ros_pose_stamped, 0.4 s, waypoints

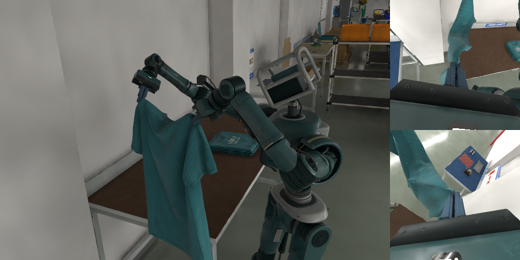R 611 -205 1456, 42 68 -60, 83 -1 56, 3. L 463 110 1450, 37 -66 -65, -89 -45 -5, 3. Base. Camera 735 1124 1829, -24 -90 -37, -96 27 -5
right_pose: {position: {x: 0.6108, y: -0.2053, z: 1.4558}, orientation: {x: -0.554, y: -0.702, z: -0.445, w: 0.054}}
right_gripper: {position: 0.0025}
left_pose: {position: {x: 0.4626, y: 0.1099, z: 1.4504}, orientation: {x: 0.768, y: -0.486, z: 0.365, w: 0.201}}
left_gripper: {position: 0.0029}
base: {forward: 0.0000, left: 0.0000, turn_left: 0.000}

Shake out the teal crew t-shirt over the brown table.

right_pose: {position: {x: 0.6107, y: -0.2053, z: 1.4508}, orientation: {x: -0.554, y: -0.702, z: -0.445, w: 0.054}}
right_gripper: {position: 0.0000}
left_pose: {position: {x: 0.4626, y: 0.1099, z: 1.4453}, orientation: {x: 0.768, y: -0.486, z: 0.366, w: 0.201}}
left_gripper: {position: 0.0052}
base: {forward: -0.0001, left: -0.0001, turn_left: 0.000}
